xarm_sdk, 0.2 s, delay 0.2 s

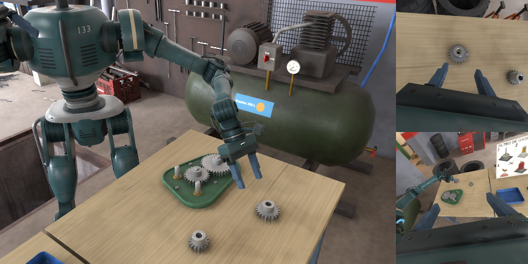R 357 -84 469, 47 72 -50, 79 -60 -11, 110. L 565 469 90, 49 22 -84, 43 -90 2, 62. Base. Camera 1238 142 671, -84 22 -50, 25 97 0
right.set_servo_cartesian([356.5, -84.0, 468.7, -167.4, -58.9, 42.1])
right.set_gripper_position(850)
left.set_servo_cartesian([564.7, 468.8, 89.8, 178.9, -32.6, 26.3])
left.set_gripper_position(477)
base.move(0.0, 0.0, 0.0)

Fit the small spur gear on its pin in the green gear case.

left.set_servo_cartesian([612.6, 508.1, 78.6, 179.2, -32.9, 27.0])
base.move(0.2, 0.0, 0.0)
